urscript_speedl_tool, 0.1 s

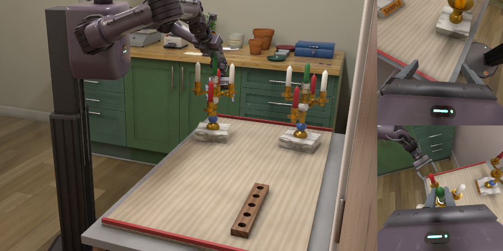R 114 356 1818, 38 70 60, 85 0 -53, 20. L 161 622 2054, 3 72 -69, -100 1 -4, 110. Base. Camera 729, 0 34 94, 100 -1 0

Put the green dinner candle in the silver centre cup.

speedl(in_tool([0.000, 0.000, 0.000, 0.00, 0.00, 0.00]), a=5) # right
rq_move(228) # right
speedl(in_tool([0.000, 0.000, 0.000, 0.00, 0.00, 0.00]), a=5) # left
rq_move(0) # left
set_base([0.000, 0.000, 0.00])
